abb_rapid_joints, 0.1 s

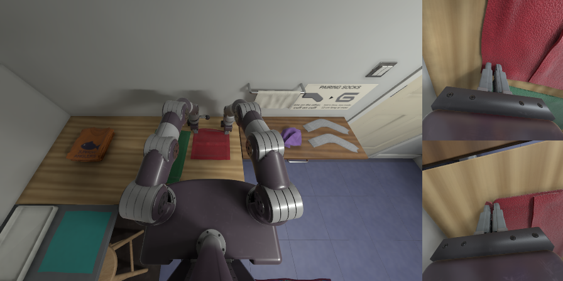R joints -9 73 18 52 0 37 -81, 562 -109 816, 1 0 -100, -100 1 -1, 9. L joints -9 85 -6 63 0 38 99, 572 108 816, 0 0 -100, -100 0 0, 10. Torso joints 796. Base. Head 0 60. Camera 10 0 1658, 50 0 -87, 0 -100 0
T_ROB_R: MoveAbsJ [-9.0,72.6,17.8,52.0,0.1,36.8,-80.7], vmax, fine, tool0;
T_ROB_R: g_MoveTo 8.5;
T_ROB_L: MoveAbsJ [-9.0,85.4,-6.5,62.8,-0.1,38.1,99.0], vmax, fine, tool0;
T_ROB_L: g_MoveTo 9.6;
Set_torso [795.7];
Set_base [0.0,0.0,0.0];
Set_head [0.0,60.1];

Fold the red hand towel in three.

T_ROB_R: MoveAbsJ [-9.0,73.0,17.8,51.8,0.3,37.1,-80.8], vmax, fine, tool0;
T_ROB_R: g_MoveTo 3.5;
T_ROB_L: MoveAbsJ [-9.0,85.6,-6.3,62.8,0.0,38.2,99.0], vmax, fine, tool0;
T_ROB_L: g_MoveTo 4.9;
Set_base [-0.1,0.0,0.0];
